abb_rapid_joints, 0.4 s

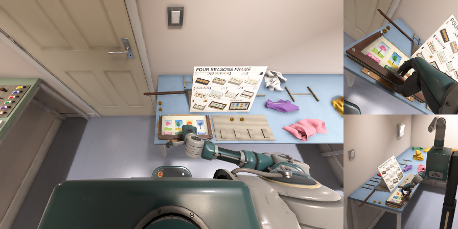R joints 14 46 -72 130 -11 -81 77, 324 -82 834, 1 -4 -100, 100 2 1, 32, tips 15 23 125, 24 71 125, 6 70 125, -10 40 66, -22 39 59. Torso joints 793. Base. Head 0 62. Camera 116 -4 1495, 47 0 -88, 0 -100 0
MoveAbsJ [14.0,45.9,-71.7,129.8,-10.6,-81.5,76.9], vmax, fine, tool0;
g_MoveTo 31.9;
Set_thumb [15.3,23.4,124.6];
Set_index [23.6,70.5,124.9];
Set_middle [6.1,70.2,125.3];
Set_ring [-10.1,40.0,65.9];
Set_little [-21.6,39.2,59.4];
Set_torso [793.1];
Set_base [0.0,0.0,0.0];
Set_head [0.0,61.9];

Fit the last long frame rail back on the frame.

MoveAbsJ [14.4,46.0,-71.2,131.3,-9.7,-82.9,76.2], vmax, fine, tool0;
g_MoveTo 31.8;
Set_thumb [14.9,22.9,124.3];
Set_index [23.7,70.8,125.0];
Set_middle [6.4,71.0,124.7];
Set_ring [-10.2,39.9,65.8];
Set_little [-21.0,38.7,59.7];
